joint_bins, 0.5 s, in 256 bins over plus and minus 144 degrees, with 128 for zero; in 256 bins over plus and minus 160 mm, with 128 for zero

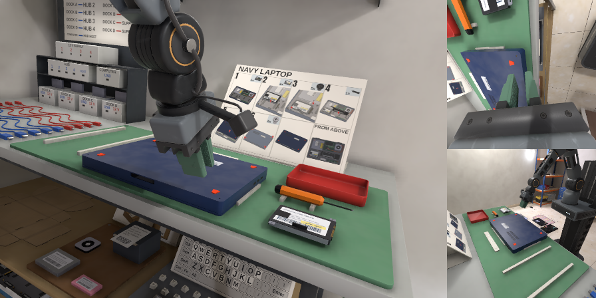R joints 2 25 118 1 13 -107, 535 -20 104, 41 -1 -91, -89 -22 -40, 16. Torso joints 540. Base. Camera 196 -317 257, 77 57 -27, 62 -78 12

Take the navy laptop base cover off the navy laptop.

120 130 140 125 93 137 44 128 128 128 128
